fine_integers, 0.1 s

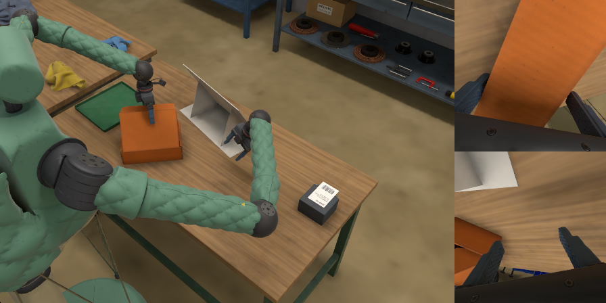R 776 -172 896, -29 42 -86, -19 -91 -38, 80. L 649 211 953, -12 -15 -98, -44 -88 19, 110. Base. Camera -254 -1037 2251, 53 46 -71, 66 -75 1
77600,-17232,89576,-26816,1731,4521,7995,64928,21110,95297,28797,-6816,-1287,10968,0,0,0

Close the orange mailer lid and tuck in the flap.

77593,-17193,89591,-26818,1732,4523,7995,64227,20567,93974,29064,-6725,-1340,9968,-1,-5,-1
